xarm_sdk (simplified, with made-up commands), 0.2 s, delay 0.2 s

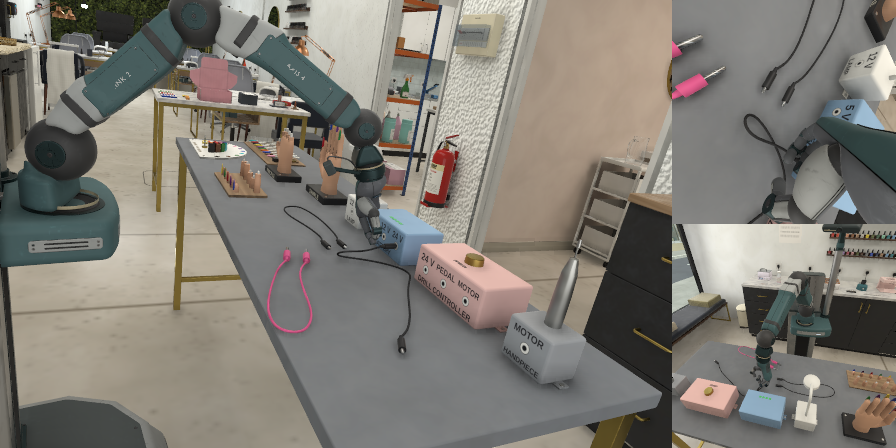R 613 -257 53, 3 -66 -75, 45 68 -58, 12, tips 17 28 106, 18 66 107, 6 43 74. Base. Camera 25 -989 396, 52 79 -32, 85 -50 14
arm.set_servo_cartesian([612.8, -256.5, 52.9, -142.4, 18.5, 160.3])
arm.set_gripper_position(109)
arm.move_thumb(17.5, 27.6, 106.2)
arm.move_index(17.8, 66.4, 107.4)
arm.move_middle(6.5, 43.5, 74.3)
base.move(0.0, 0.0, 0.0)

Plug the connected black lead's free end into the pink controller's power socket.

arm.set_servo_cartesian([574.8, -335.0, 55.2, -150.7, 22.7, 129.8])
arm.set_gripper_position(111)
arm.move_thumb(17.1, 26.9, 106.5)
arm.move_index(17.0, 66.7, 107.5)
arm.move_middle(6.5, 43.5, 74.4)
base.move(-0.1, 0.0, 0.0)
